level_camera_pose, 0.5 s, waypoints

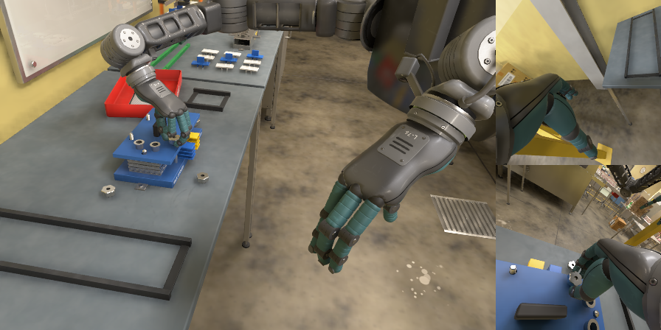R -150 443 755, 1 100 -1, 87 -2 -50, 24, tips 15 27 125, 24 69 126, 6 65 125, -10 41 66. L 146 304 324, 0 100 0, 85 0 53, 96, tips 15 12 123, 21 -106 124, 4 -106 125, -12 -107 122. Base. Camera 533, 3 56 83, 100 -5 0
R463611439501600499587498450024t500500500i500500500m500500500r500500500 L536576331500600500585500553096t500500500i500500500m500500500r500500500 B500500500

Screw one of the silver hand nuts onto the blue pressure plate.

R463611439501600500557500418006t501515496i499492498m500493497r500500497
